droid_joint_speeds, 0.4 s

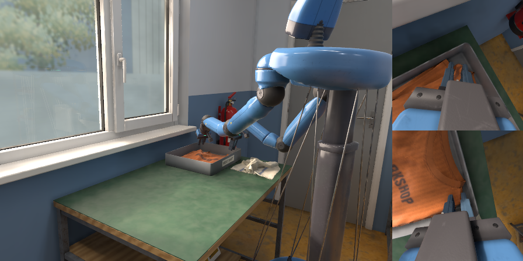R joints -14 26 94 -1 -104 0, 609 -93 78, 26 4 -96, 22 -98 2, 18. L joints -14 50 44 6 -57 -5, 810 12 87, 57 -23 -79, -31 -95 5, 20. Torso joints 616. Base. Camera -673 1166 546, 79 -59 -20, -59 -80 2

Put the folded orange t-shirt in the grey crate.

[-0.03, 0.07, 0.04, 0.09, -0.07, 0.06, 0.81, 0.04, 0.00, 0.21, -0.01, -0.45, 0.38, 0.79, 0.000, 0.000, 0.000, 0.000]
